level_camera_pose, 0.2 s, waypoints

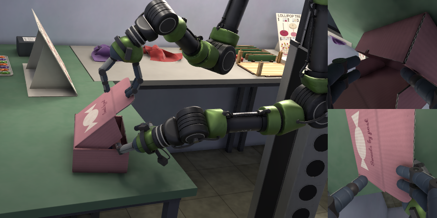R -77 417 1107, -12 99 -2, 98 12 17, 43, tips 0 -31 145, 12 29 147, -12 29 147. L -31 553 1073, -49 44 76, -68 35 -64, 60, tips 0 36 145, 12 -41 146, -12 -41 147. Base. Camera 650, 5 38 92, 99 -13 0
R481604527488599498598512517043t500500500i500500500m500500500 L492638518451544576432535436060t500500500i500500500m500500500 B500500500

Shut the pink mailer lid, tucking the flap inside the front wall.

R484609527479598497596521517043m500502500 L493640518452544576432537436072t500512501m500499500
